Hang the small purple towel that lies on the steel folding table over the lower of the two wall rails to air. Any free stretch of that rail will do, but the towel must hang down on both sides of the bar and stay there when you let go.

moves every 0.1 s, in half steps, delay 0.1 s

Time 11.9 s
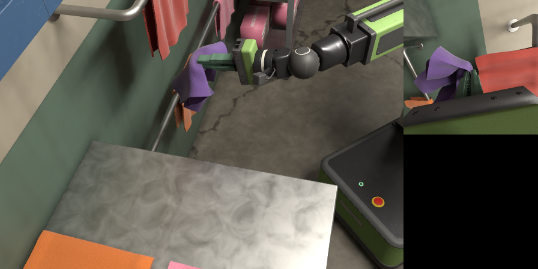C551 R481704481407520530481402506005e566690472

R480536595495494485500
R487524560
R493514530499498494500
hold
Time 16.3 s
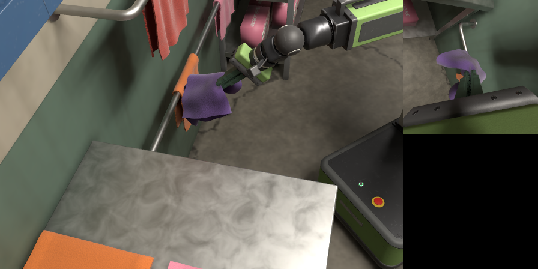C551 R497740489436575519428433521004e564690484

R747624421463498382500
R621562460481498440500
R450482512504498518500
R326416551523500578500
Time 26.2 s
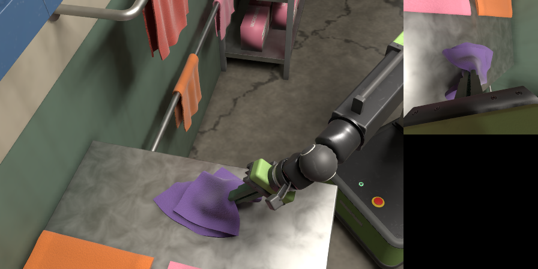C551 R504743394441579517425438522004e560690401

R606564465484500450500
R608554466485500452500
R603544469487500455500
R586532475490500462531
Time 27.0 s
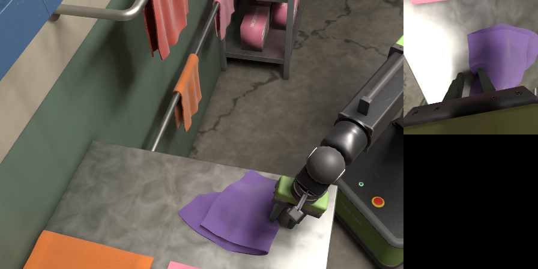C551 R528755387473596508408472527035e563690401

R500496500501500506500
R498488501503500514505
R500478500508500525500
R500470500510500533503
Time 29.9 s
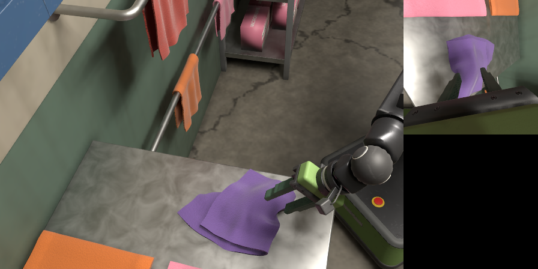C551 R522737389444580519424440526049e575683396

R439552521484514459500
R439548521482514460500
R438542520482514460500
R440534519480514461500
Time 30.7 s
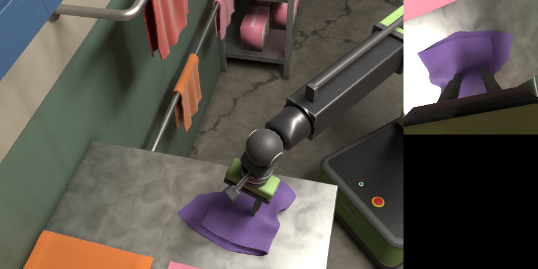C551 R502750396487599507413485547049e530683407

R455504513484510472500
R473500509489506483500
hold
R496500502
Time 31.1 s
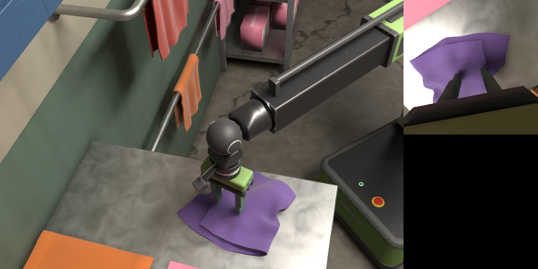C551 R497750397500600500414500551049e517683412

hold
hold
R491500504
R483500511
R474500515
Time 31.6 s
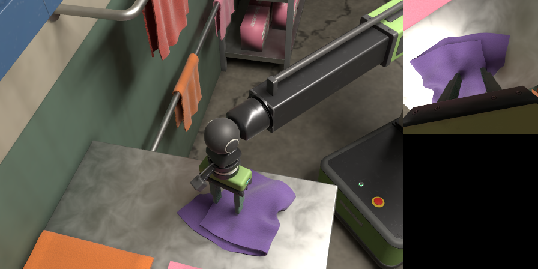C551 R496750398500600500414500551049e516683413

R474500515
R481500512
hold
hold
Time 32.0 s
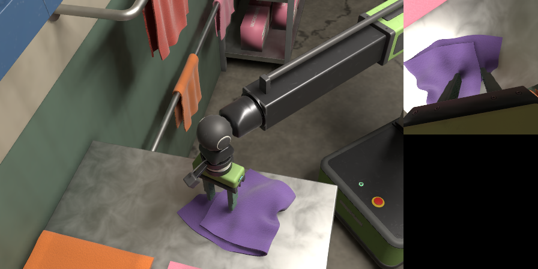C551 R492750400500600500414500551049e513683414

hold
R500502500
R500510500e500510500
R500524500e500526500
R500538500e500538500
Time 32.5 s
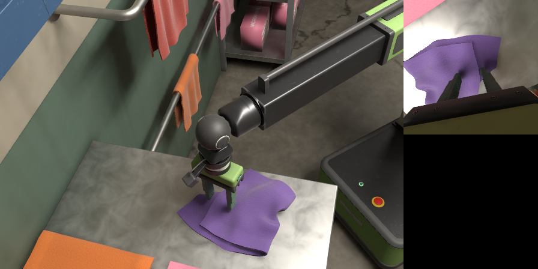C551 R492751400500600500414500551049e513685414

R500540500e500540500
R500530500e500530500
R500514500500502500497
R497506499500502500496
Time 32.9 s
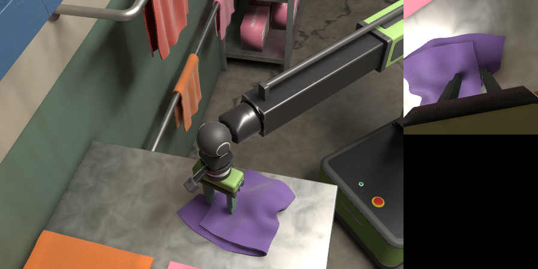C551 R492756400500600500414500551049e513690414

hold
R496504500501500502503
hold
hold
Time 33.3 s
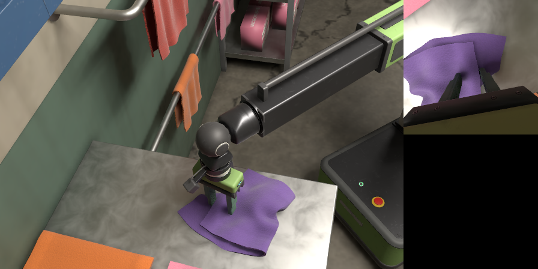C551 R492757400501600500415501552048e512690415

hold
hold
R497504499502500504490
R497504499502500504490
R496504500502500504490
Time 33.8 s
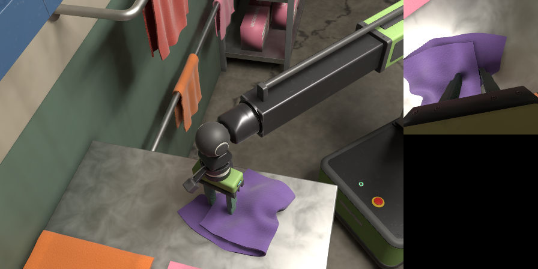C551 R493757400502600500415502552040e512690414

hold
hold
hold
R494504501500500504490
R494504501500500504490
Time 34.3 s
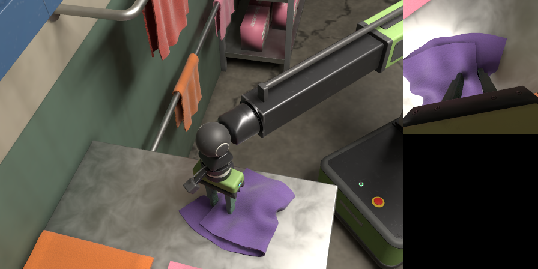C551 R493757400502600500415502552031e512690414

R492504502500502504490
R492504502502500504490
R492504502502500504490
R492504502502500504490
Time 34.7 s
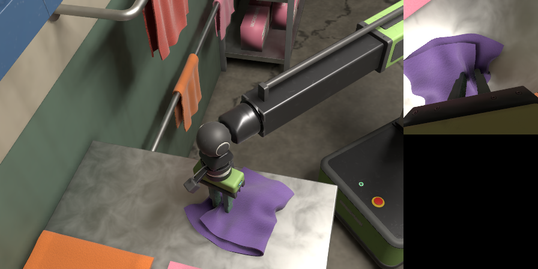C551 R493757400502600499415502552021e512690414

R492504502502500504490
R492504502502500504491
R492504502503498505492
R490504503506498513493
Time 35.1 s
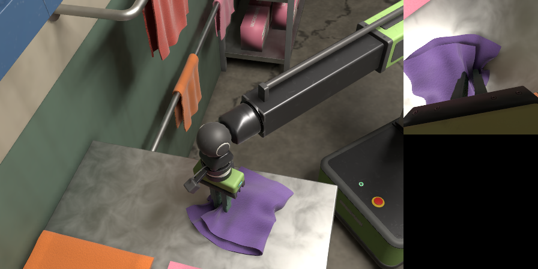C551 R493757400501600500415501552015e512690414

R488502504511498521493
R485498505518500531493
R483490506523500538493
R481482507526500543494
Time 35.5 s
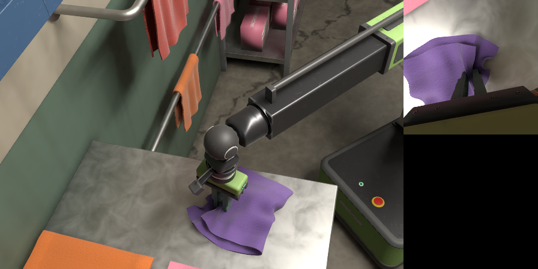C551 R492756401491599506415489552011e520690410

R483472506527498545495
R488462504525498546500
R496454502524496544500
R504446498524496544500
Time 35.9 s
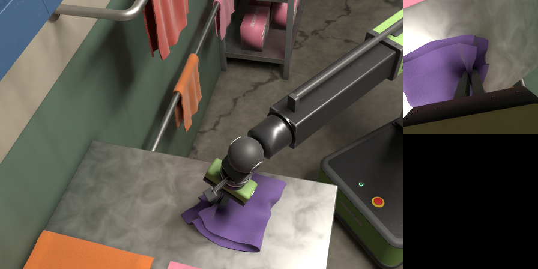C551 R490752401467592520421462548008e533690404

R508440494526496543500
R513434491526494543500
R516428487525494541500
R521422487523492542500
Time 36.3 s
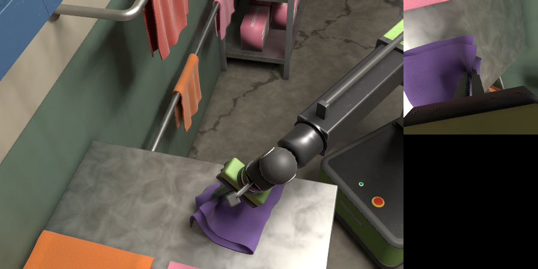C551 R491743400446578530432438538008e547690397

R525418483523492542500
R536412478521490543500
R545408473521490543500
R556404470521488543500
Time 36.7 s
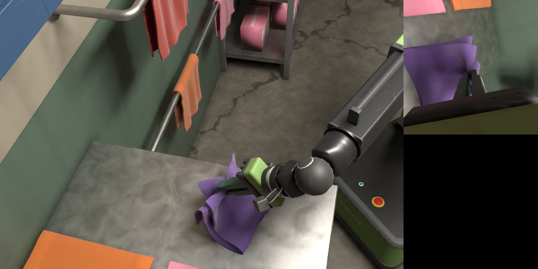C551 R496730397428559536447419526008e563690392

R566402467521488543500
R575404462519488542500
R585406460517488538500
R593414458515488535500
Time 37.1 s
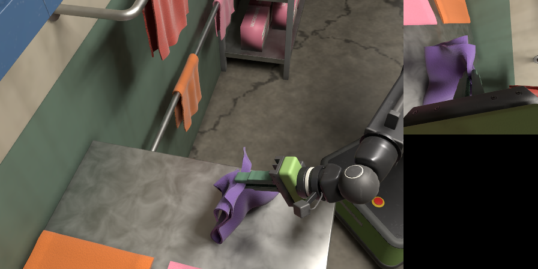C551 R507714392414536536467407514007e581690389

R600420459513490534500
R606428458511490530500
R610436461509492527500
R615444461509492522500
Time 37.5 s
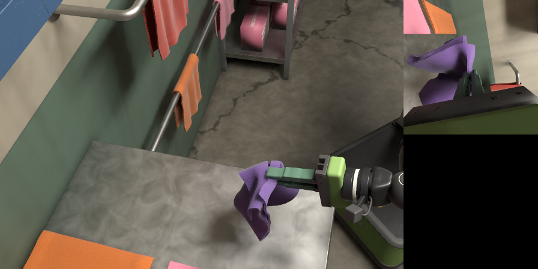C551 R524702385407518532483402506007e600690386

R612454464507494519500
R600464468505494515500
R579474474
R547484483
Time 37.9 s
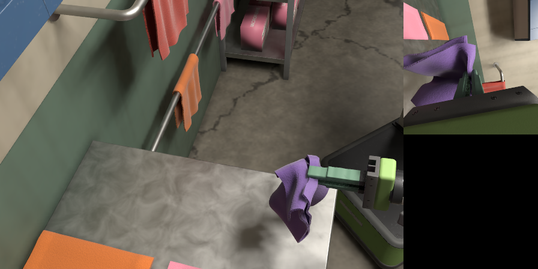C551 R542695379404507528493400502007e616690384

hold
R505496497501500502500
hold
hold
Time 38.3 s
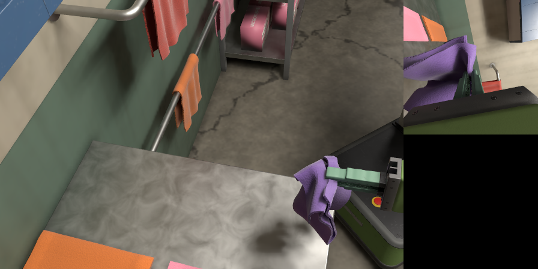C551 R546694378404505528495400502007e619690383

hold
hold
hold
hold
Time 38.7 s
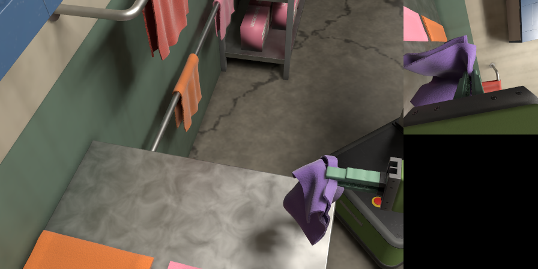C551 R546694378404505528495400502007e619690383

hold
hold
hold
hold
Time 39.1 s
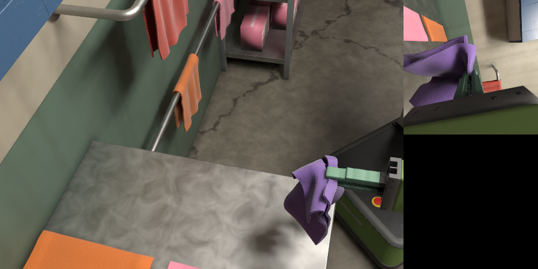C551 R546694378404505528495400502007e619690383

hold
hold
hold
hold
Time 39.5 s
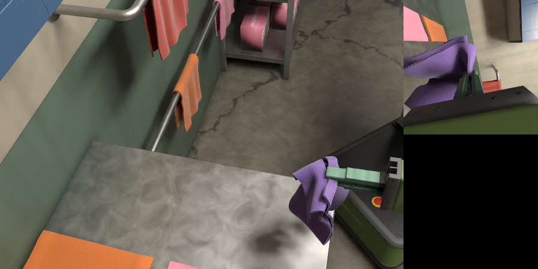C551 R546694378404505528495400502007e619690383

hold
hold
hold
hold
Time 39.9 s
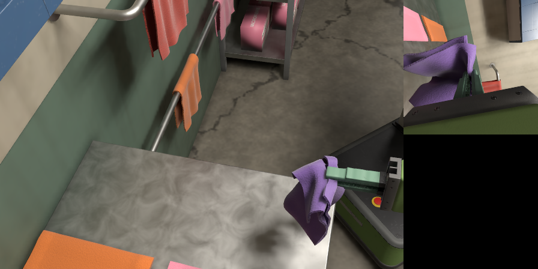C551 R546694378404505528495400502007e619690383

hold
hold
hold
hold
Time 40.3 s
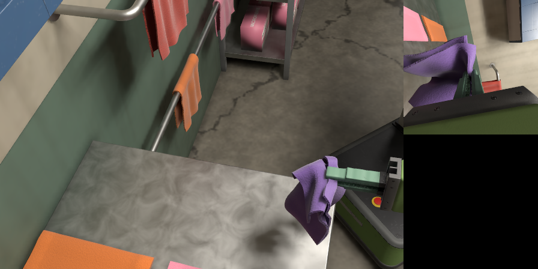C551 R546694378404505528495400502007e619690383

hold
hold
hold
hold
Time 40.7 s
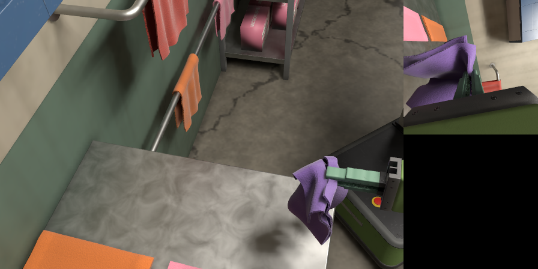C551 R546694378404505528495400502007e619690383

hold
hold
hold
hold
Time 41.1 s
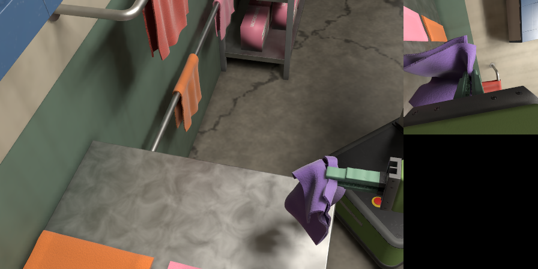C551 R546694378404505528495400502007e619690383

hold
hold
hold
hold
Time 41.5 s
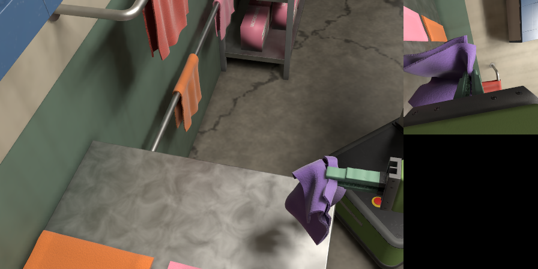C551 R546694378404505528495400502007e619690383

hold
hold
hold
R489520505498500492500
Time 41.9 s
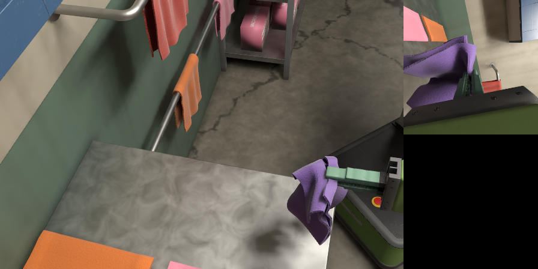C551 R546694378404505528495400502007e619690383

R474544511496500482500
R453572519492500470500
R438590524488500463500
R425596529487500460500
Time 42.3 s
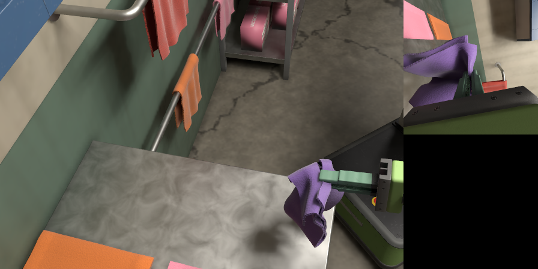C551 R542701380405516528484401504007e612690385

R415594531487500460500
R407584533488500463500
R400574532490500467500
R394564533492498470500
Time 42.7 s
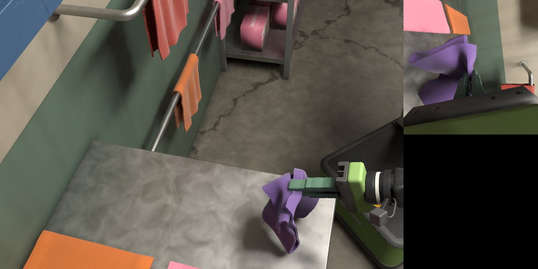C551 R527716385411538526463408511007e596690390

R391558532491498473500
R389556533492500475500
R391554532492500475500
R389552533492500475500
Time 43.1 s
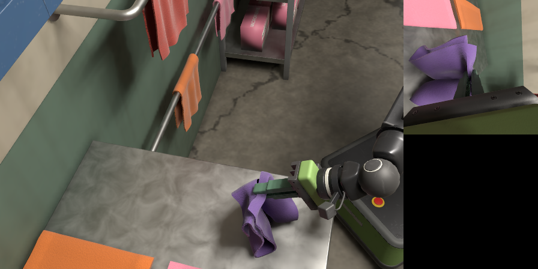C551 R509725390418553524450415515007e575690395

R391552532492500475500
R395556532490500471500
R405564529489500465500
R428568522487498462500
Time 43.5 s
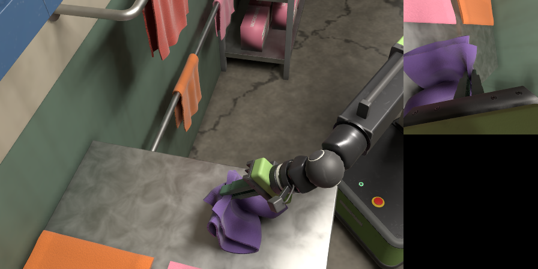C551 R491734395428566522437425518007e553690400

R453570513486498458500
R482568504487500455500
R505564497486500453500
R520558495486500453500
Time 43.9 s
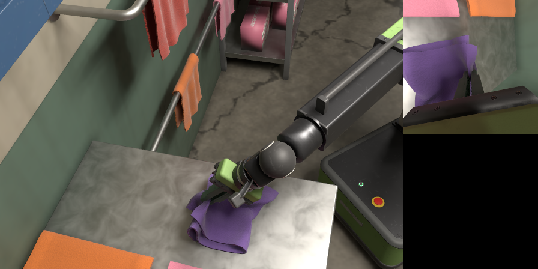C551 R483745397446582516421443523007e537690404

R525550492486500453500
R521540494486500458500
R515530495489500465528
R510518497493500477500
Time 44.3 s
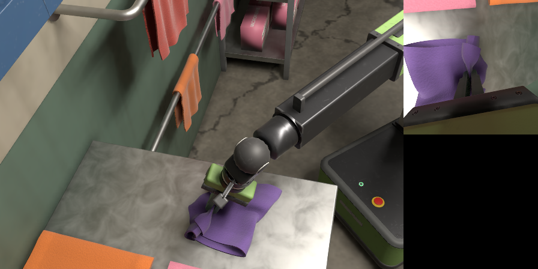C551 R487753396468594509410466526008e527690406

hold
hold
R501502497500500500506
R499496498503500510500
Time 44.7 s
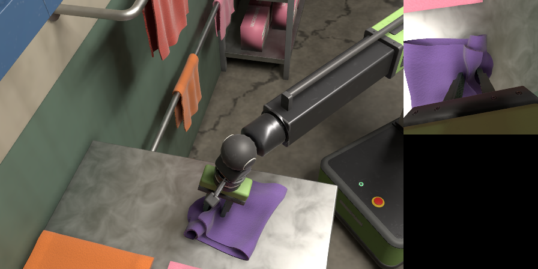C551 R488755396475597507407474527038e524690407

R499488498505500520507
R501478497509500531500
R507466496511500539500
R521452492513500547500
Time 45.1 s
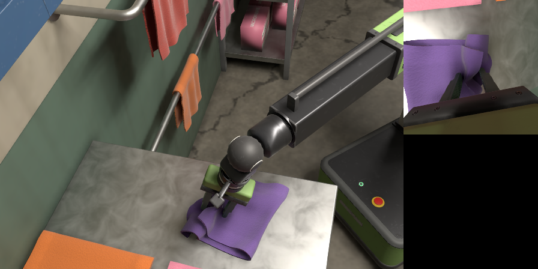C551 R488753396465593510410464526044e532690405

R539442489513500549500
R566440480513500545500
R591444472513500538500
R613458466509500527500
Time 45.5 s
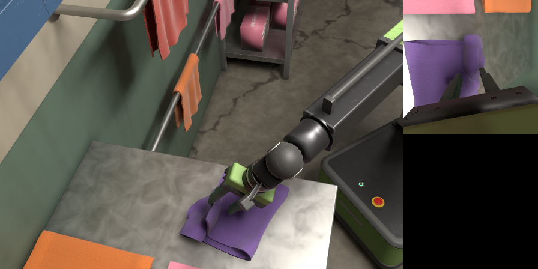C551 R495744394443580516423441522045e554690400

R623476463
R613490466
R593498471
R560500481
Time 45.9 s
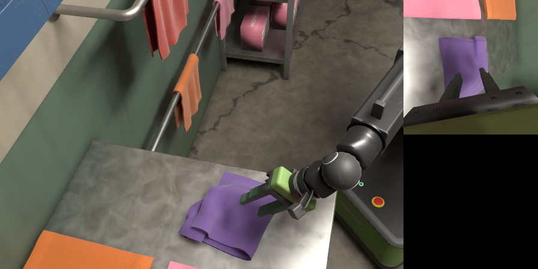C551 R514740388436574519429433521045e574690396

R531500491
hold
hold
hold
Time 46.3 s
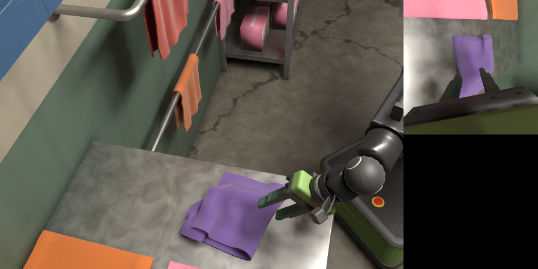C551 R520740387436574519429433520045e578690395

R496506504498508496500
R493512508496518493503
R490520512494530487500
R488528513493536481500
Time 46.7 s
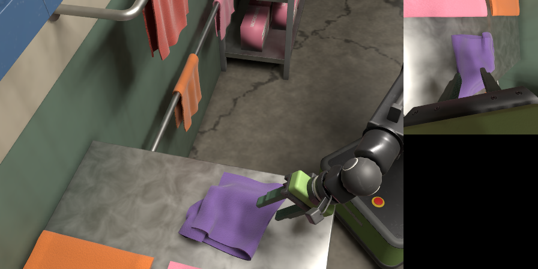C551 R519741388440577523428436527048e574690393

R488538513487534475500
R490546512484528468500
R493550508479518463500
R497550504478510460500
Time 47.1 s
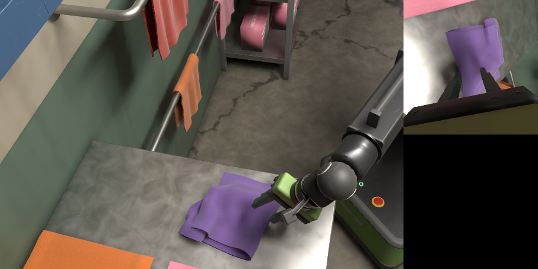C551 R518748390457587525425451544048e562690392

R498546501475504459500
R500538500474502457500
R500532500472500458500
R500522500473500460500
